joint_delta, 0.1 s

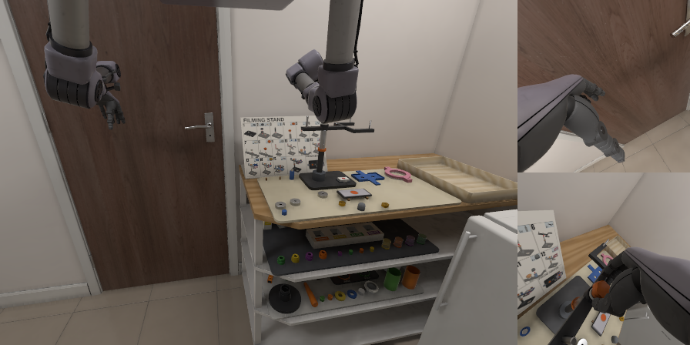R joints 8 9 100 -27 -97 69, 454 -419 306, 1 1 -100, 25 -97 -1, 31, tips 15 22 124, 22 68 126, 5 69 125, -12 43 56, -28 40 51. L joints 21 21 79 22 -64 -4, 593 425 273, 0 0 -100, -100 0 0, 96, tips 15 12 123, 26 -105 124, 5 -106 125, -16 -106 122, -40 -102 103. Torso joints 788. Base. Camera -480 37 471, 91 -17 -38, -19 -98 1

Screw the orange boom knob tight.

R540482445456434605485t501512497i500494499m500495499r500500500l500499500 L499500501501499500500 B500500500
